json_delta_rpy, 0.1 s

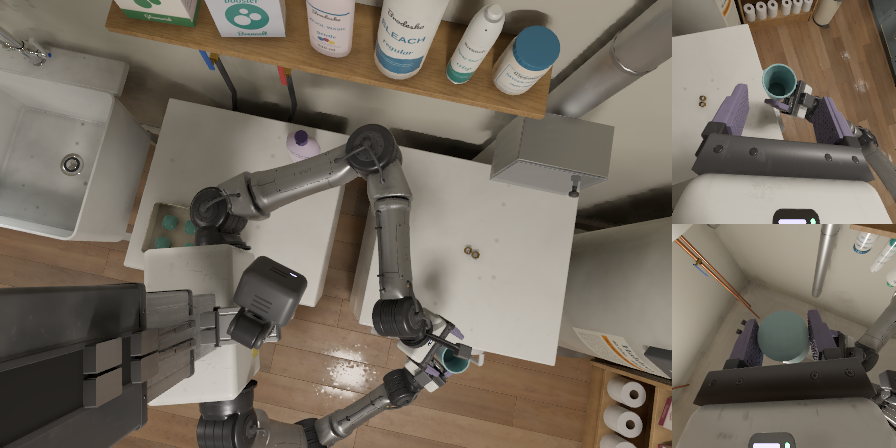R 553 -131 248, 65 55 53, -64 77 0, 54. L 503 -97 400, 58 -49 -65, -65 -76 -1, 80. Base. Camera 287 65 1319, 2 13 -99, 100 -7 1

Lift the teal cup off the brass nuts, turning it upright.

{"right": {"grip": 0.53}, "left": {"position": {"x": 4.8, "y": -3.3, "z": -9.0}}}
